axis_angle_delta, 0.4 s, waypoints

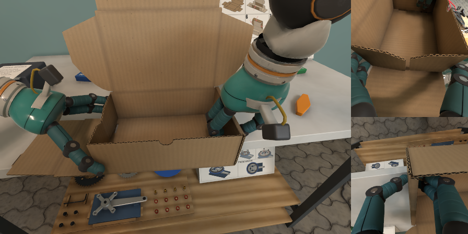R 406 -146 816, 22 4 -97, 6 100 6, 4, tips 0 -10 143, 12 12 144, -12 12 146. L 450 85 810, -2 -82 -57, -100 3 1, 126, tips 0 84 140, 12 -88 137, -12 -84 141. Base. Head -8 39. Camera 193 -12 1045, 77 -11 -63, -14 -99 0

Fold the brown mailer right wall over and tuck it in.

right position: 0.0 0.1 -0.6; rotation: -0.87 -0.25 -0.43 0.3; gripper: 0.1; thumb: 0.0 0.6 -0.2; index: 0.0 -0.3 -0.1; middle: 0.0 -0.6 -0.2
left position: -0.1 -0.1 0.0; rotation: -0.46 -0.85 -0.26 0.6; thumb: 0.0 0.1 0.0; index: 0.0 0.4 0.3; middle: 0.0 0.0 0.0
base: 0.0 0.0 0.0
